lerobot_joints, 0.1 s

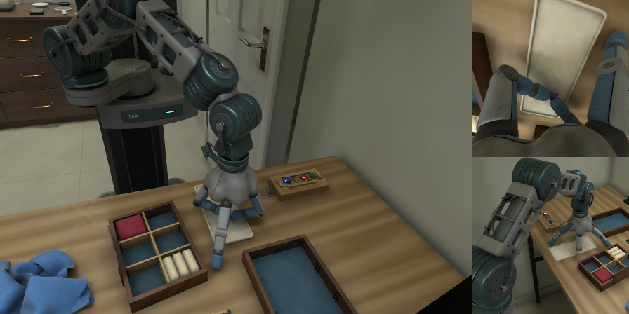R joints 45 -75 51 77 0 52 -26, 588 121 2, 0 0 -100, 55 83 0, 8, tips 0 -13 127, 119 0 143, 0 14 128, -119 0 142. Torso joints 563. Camera 1005 -77 512, -73 36 -59, 40 92 6
{"j1.pos": 45.0, "j2.pos": -75.1, "j3.pos": 51.1, "j4.pos": 76.9, "j5.pos": 0.1, "j6.pos": 52.0, "j7.pos": -26.4, "grip.pos": 5, "thumb_x.pos": 0.0, "thumb_y.pos": -13.2, "thumb_z.pos": 127.4, "index_x.pos": 118.7, "index_y.pos": 0.0, "index_z.pos": 142.8, "middle_x.pos": 0.0, "middle_y.pos": 14.1, "middle_z.pos": 127.8, "ring_x.pos": -118.9, "ring_y.pos": 0.0, "ring_z.pos": 142.3, "t1.pos": 562.8}

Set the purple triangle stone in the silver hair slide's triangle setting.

{"j1.pos": 45.3, "j2.pos": -76.0, "j3.pos": 48.4, "j4.pos": 77.8, "j5.pos": 0.3, "j6.pos": 53.1, "j7.pos": -26.9, "grip.pos": 3, "thumb_x.pos": 0.0, "thumb_y.pos": -12.1, "thumb_z.pos": 126.3, "index_x.pos": 117.6, "index_y.pos": 0.0, "index_z.pos": 143.6, "middle_x.pos": 0.0, "middle_y.pos": 12.2, "middle_z.pos": 125.6, "ring_x.pos": -116.6, "ring_y.pos": 0.0, "ring_z.pos": 144.0, "t1.pos": 562.9}
